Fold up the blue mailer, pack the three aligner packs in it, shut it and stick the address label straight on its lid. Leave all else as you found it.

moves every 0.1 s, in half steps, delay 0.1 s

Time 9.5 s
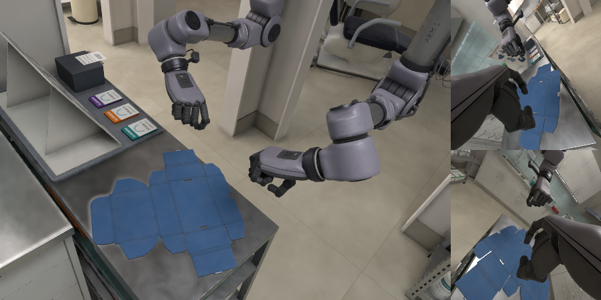C542 R495633413501597476559480422014t516526608i523567609m505543574r489540566l473538559e540596491 L538633371476597500579520442013t516474609i523434609m505457574r489460566l473462559e616596417

R500528500e500530500 L500528500e500530500
R500544500e500544500 L500544500e500544500
R500554500e500546500 L500554500e500546500
R500554500e500544500 L500554500e500544500
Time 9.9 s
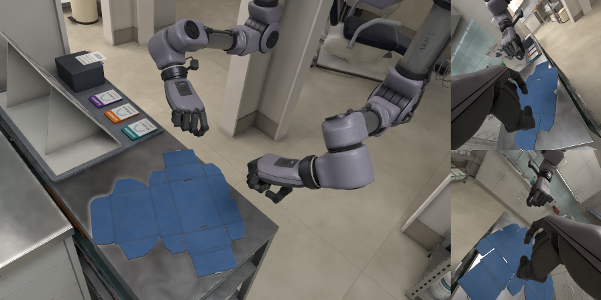C542 R495640413501597476559480422014t516526608i523567609m505543574r489540566l473538559e540601491 L538640371476597500579520443013t516474609i523434609m505457574r489460566l473462559e616601417

R500548500e500544500 L500548500e500544500
R500542500e500544500 L500542500e500544500
R500538500e500544500 L500538500e500544500
R500528500e500542500 L500528500e500542500
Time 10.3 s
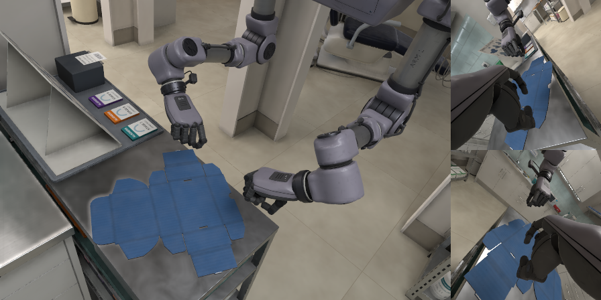C542 R495650413501597476559480422014t516526608i523567609m505543574r489540566l473538559e540610491 L538650371476597500579520442013t516474609i523434609m505457574r489460566l473462559e616610417

R500514500 L500514500
hold
hold
hold
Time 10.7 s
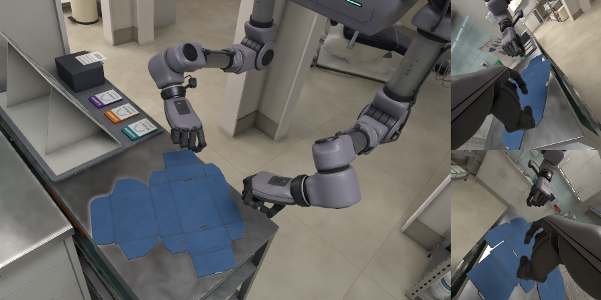C542 R495652413501597476559480422014t516526608i523567609m505543574r489540566l473538559e540615491 L538652370476597500579520443013t516474609i523434609m505457574r489460566l473462559e615615417

hold
E497500
E479503
E448507
E416512
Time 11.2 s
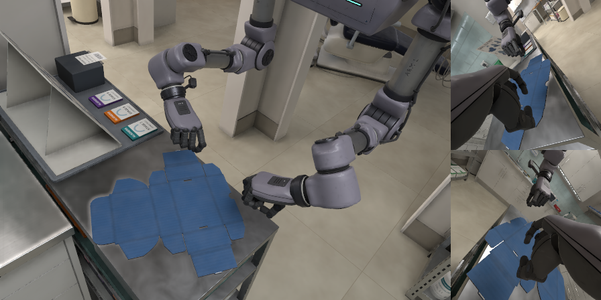C542 R495653413501597476559480422014t516526608i523567609m505543574r489540566l473538559e540615491 L538653371476597500579520443013t516474609i523434609m505457574r489460566l473462559e615615417

E396514
E398514
E422511
hold
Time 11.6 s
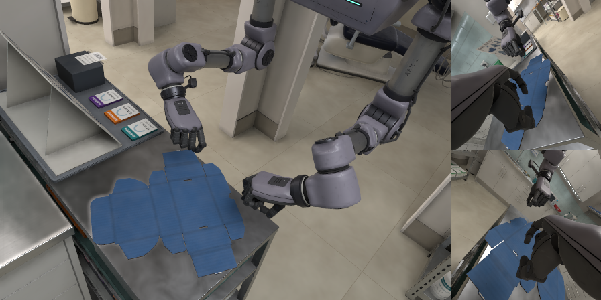C542 R495653413501597476559480422014t516526608i523567609m505543574r489540566l473538559e540615491 L538653371476597500579520443013t516474609i523434609m505457574r489460566l473462559e615615417

hold
hold
hold
hold
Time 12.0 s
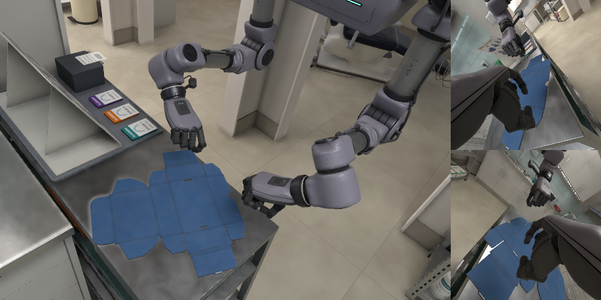C542 R495653413501597476559480422014t516526608i523567609m505543574r489540566l473538559e540615491 L538653371476597500579520443013t516474609i523434609m505457574r489460566l473462559e615615417

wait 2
R514508505497500498500 L466508481502500501500
R527516508495500496500 L431518462502502501500
R530522510494500495500 L411520451502502504500
R531520509494500495500 L413520453
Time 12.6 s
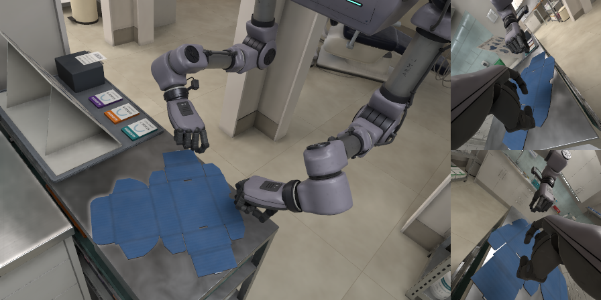C542 R498654414502597474559478422014t516526608i523567609m505543574r489540566l473538559e542615493 L531655367475597501579521442013t516474609i523434609m505457574r489460566l473462559e609615413

R536522513492500494500 L414522454500502503500
R534522511492500494500 L413522453502502504500
R533522510492500494500 L412520450
R531520509492500497500 L416520452500500503500
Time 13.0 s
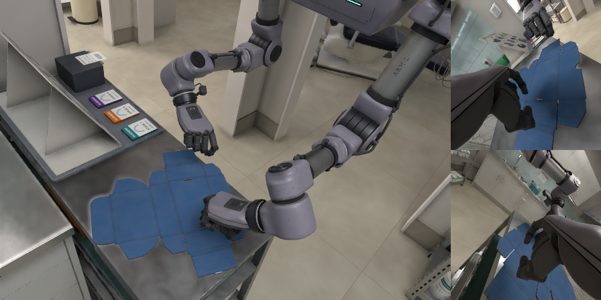C542 R505659416506595469558472423014t516526608i523567609m505543574r489540566l473538559e547614497 L513659357473596503577524441013t516474609i523434609m505457574r489460566l473462559e593612401

R531524512494500495500 L419522455500502503500
R528526509494500495500 L427526461500502503500
R518534506 L451534472500500503500
R510542503 L479542488
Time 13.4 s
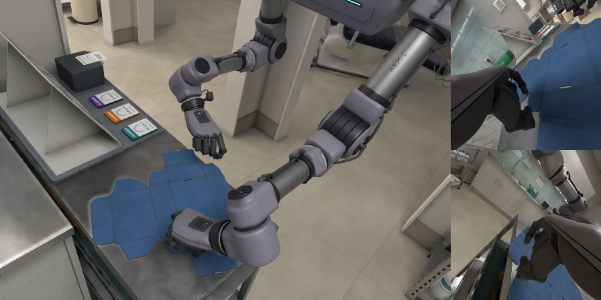C542 R511663417508593465557467425014t516526608i523567609m505543574r489540566l473538559e551613501 L496664348471596505576526441013t516474609i523434609m505457574r489460566l473462559e578604387

R503536502 L498538499
R502526501 L502526501
L498512499
hold
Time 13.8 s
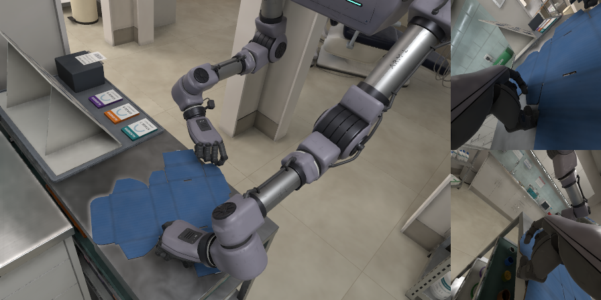C542 R512670418509593464557466425014t516526608i523567609m505543574r489540566l473538559e551613501 L493670347471596505576526441013t516473608i523434609m505457574r489460566l473462559e574600383

hold
Lt499502501
R498500499 L504506505
R495500491 L509506512t498502502
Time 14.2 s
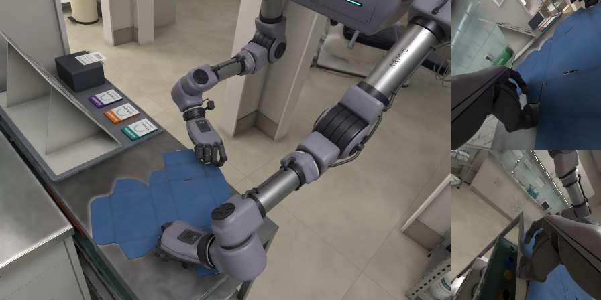C542 R512671417509593464557466425014t516526608i523567609m505543574r489540566l473538559e550613501 L493671346471596504577526441012t516472607i523434609m505457574r489460566l473462559e573600383

R488500483 L515504519t499503502
R476500482503500502500t499500500 L525504520t500503502
R466500481506500505500 L535504514
R453500482508502509500 L544504506
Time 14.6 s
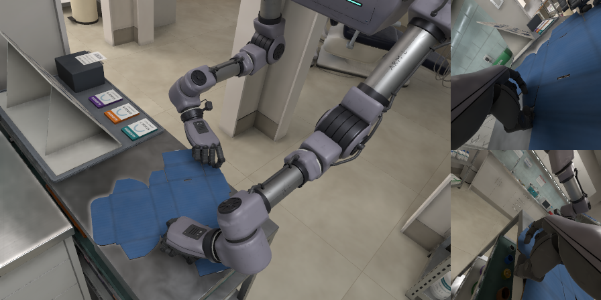C542 R510671416509594467557468424012t522528607i523567609m505543574r489540566l473538559e549613499 L497671350471596504576526441012t514473608i523434609m505457574r489460566l473462559e576603386

R442500480505502509500t489498501 L548504504t502504502
R432498477t485495502 L548504504
R424496471499498507500t480492504 L543504503
R419494468t476490505 L533502503
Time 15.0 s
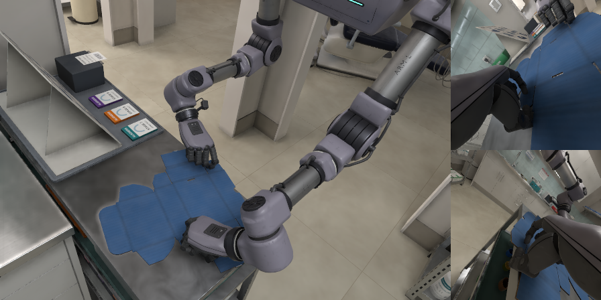C542 R506672417507596472555473421007t533534604i523567609m505543574r489540566l473538559e545614497 L507671351471596504576526441011t514472607i523434609m505457574r489460566l473462559e584608390

R419492465t471488505 L526502500t502506503
R431490472t464486507 L509498492t503506503
R472502491t476491502 L504494488t502507503
R509494515t499499500 L518482499t501503501
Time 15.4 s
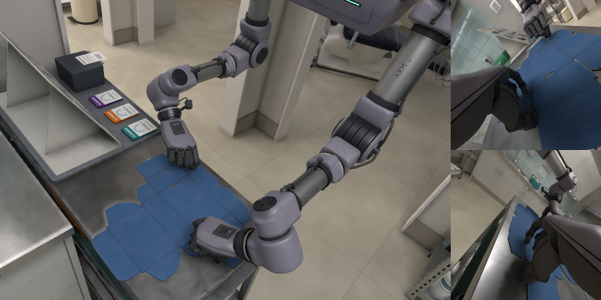C542 R493670412503596471557475422018t506522609i523567609m505543574r489540566l473538559e537615494 L510670350470595504576526441016t517476610i523434609m505457574r489460566l473462559e591610392

R508486516t503502499 L524466508t500501500
R500482510t509505499 L535466527498500499500t499498499
R501486506503500502500t508504499 L556484551498500496500t498497498
R504492505505500504500t506503500 L573498572499500494500
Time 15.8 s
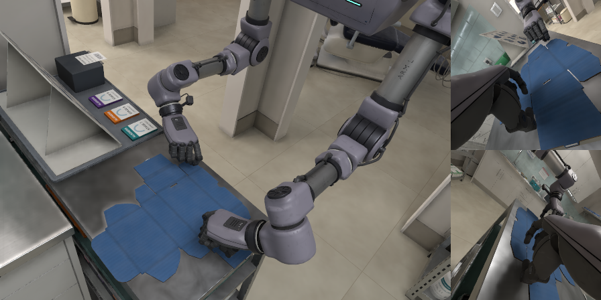C542 R494667415504596471557474422016t511524609i523567609m505543574r489540566l473538559e536615497 L517664353471596503577525441016t516476610i523434609m505457574r489460566l473462559e595612395

R503494502505502504500t503502500 L578504576496500495500t500498499
R499492502505502504500 L577506577496498495500
R500494503505500504500 L570508572496498495500t500499500
R500496500503500502500 L546506546
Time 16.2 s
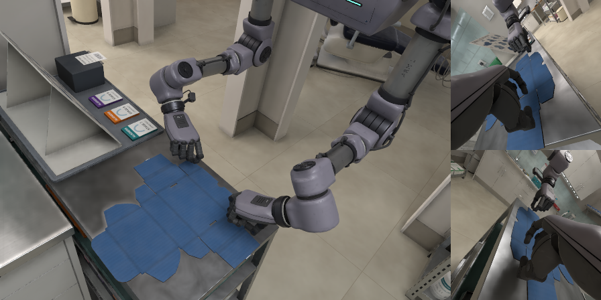C542 R495666416501597475557479421014t515526609i523567609m505543574r489540566l473538559e539615496 L533665369475597501578521441014t516474608i523434609m505457574r489460566l473462559e609615412

L518502516
hold
L498500499
R500502500502500501500 L499504502
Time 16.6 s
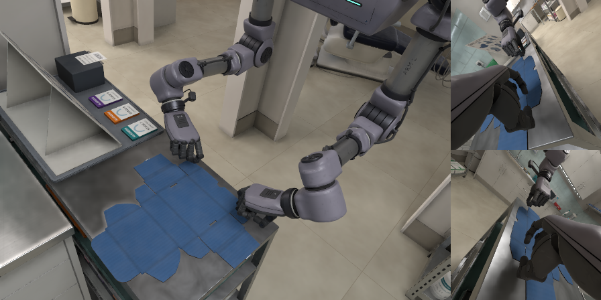C542 R495666415500597475557480421014t515526609i523567609m505543574r489540566l473538559e539615495 L537665372476597500578520441013t515474608i523434609m505457574r489460566l473462559e614615419

R492514497505500504500 L490516500500500497500
R485526491506498505500 L481526498498498493500
R487528490506498505500 L482530501496498492500
R499524492505500504500 L486524505
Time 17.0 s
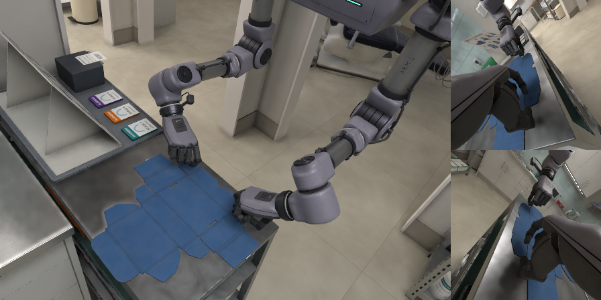C542 R493669415498598478559484421014t515526609i523567609m505543574r489540566l473538559e539615493 L535669372479598499579517441013t515474608i523434609m505457574r489460566l473462559e611615419

R512516491 L491516508498500496500
R514504488503502502500 L491504511
R510498490511502506500 L490496513498500496500
R510492490515502509500 L493490509496498495500
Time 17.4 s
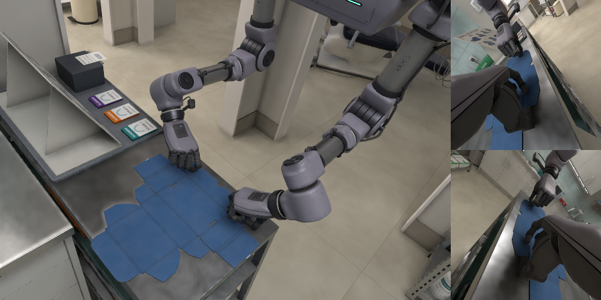C542 R494671413496598482558488420015t515525608i523567609m505543574r489540566l473538559e540615489 L533671374482598497580513441015t515475608i523434609m505457574r489460566l473462559e606615421

R509480492505502504500 L491480508500498500500t501498500
R509470492491500493500t501504499 L490472510505500506500
R511466493478498483500t502506498 L490468513511500516500t502495498
R512466491470500480500t502507497 L489468514516500525500t502494497
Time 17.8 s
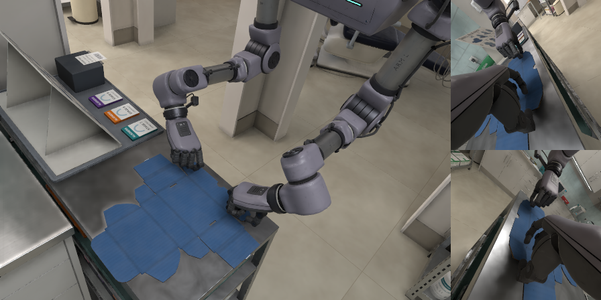C542 R495667412496598482558488420019t514521611i523567609m505543574r489540566l473538559e544615485 L532667375481598498580514441018t514479611i523434609m505457574r489460566l473462559e605614423

R514470488467502477500t502509496 L488470516521498532500t502492496
R518478486466502476500t502510496 L487478517523498533500t503491496
R521482483466502476500t503510497 L483482522524498534500t503491497
R523486483466502476500t502508498 L482486524524498534500t502494500
